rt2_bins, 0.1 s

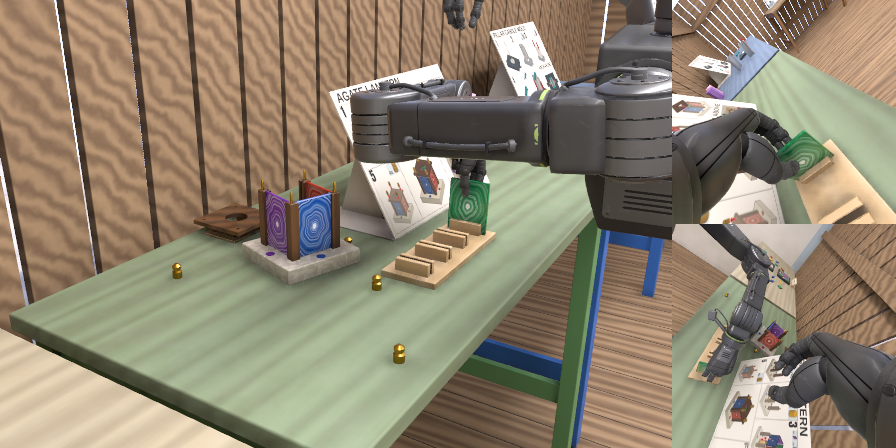R 422 -319 383, 0 0 -100, 45 89 0, 21, tips 12 23 104, 20 56 105, 6 56 105, -8 33 55, -18 33 50. L 368 -222 95, 0 4 -100, 12 99 4, 19, tips 13 -23 104, 20 -55 105, 5 -55 105, -9 -34 55, -18 -33 50. Base. Camera 30 973 502, 43 -83 -36, -89 -46 -1

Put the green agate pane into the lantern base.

0 128 128 128 128 128 128 189 128 128 128 128 128 128 128 128 128 128 128 128 128 128 128 128 128 128 128 128 128 209 128 126 128 128 131 128 128 132 128 128 128 128 128 128 128 128 128 128
